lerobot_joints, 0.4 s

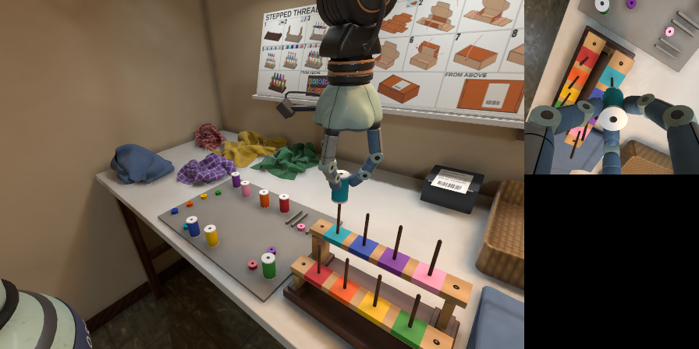R joints 29 25 89 5 59 -31, 458 -257 1020, 0 0 -100, 100 0 0, 22, tips 0 -18 146, 19 11 146, -15 8 146. Torso joints 274. Base. Camera 108 -431 1228, 62 64 -46, 69 -72 -8
{"j1.pos": 29.3, "j2.pos": 25.3, "j3.pos": 88.5, "j4.pos": 4.5, "j5.pos": 59.5, "j6.pos": -31.2, "grip.pos": 15, "thumb_x.pos": 0.0, "thumb_y.pos": -18.2, "thumb_z.pos": 146.3, "index_x.pos": 18.8, "index_y.pos": 10.8, "index_z.pos": 146.4, "middle_x.pos": -14.8, "middle_y.pos": 8.4, "middle_z.pos": 146.1, "t1.pos": 274.3, "forward.pos": 0.0, "left.pos": 0.0, "turn_left.pos": 0.0}

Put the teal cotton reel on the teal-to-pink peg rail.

{"j1.pos": 29.4, "j2.pos": 27.1, "j3.pos": 88.7, "j4.pos": 5.0, "j5.pos": 58.3, "j6.pos": -32.1, "grip.pos": 5, "thumb_x.pos": 0.0, "thumb_y.pos": -9.9, "thumb_z.pos": 142.7, "index_x.pos": 7.5, "index_y.pos": 4.3, "index_z.pos": 141.0, "middle_x.pos": -3.9, "middle_y.pos": 2.1, "middle_z.pos": 140.2, "t1.pos": 274.3, "forward.pos": 0.0, "left.pos": 0.0, "turn_left.pos": 0.0}
